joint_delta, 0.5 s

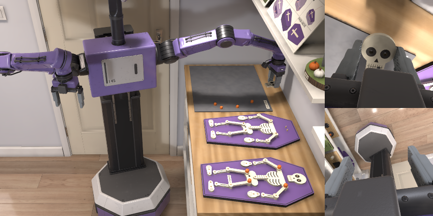R joints 154 73 58 129 76 128 -149, 343 -268 286, 0 0 -100, -38 -93 0, 94. L joints 136 53 -73 57 56 -79 20, 185 813 104, 0 1 -100, 100 0 0, 57. Torso joints 741. Base. Camera 1624 -211 1146, -78 21 -59, 27 96 -1

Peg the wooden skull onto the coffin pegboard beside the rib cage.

R495497497493499496497500 L494496507500498502505490 B512500473
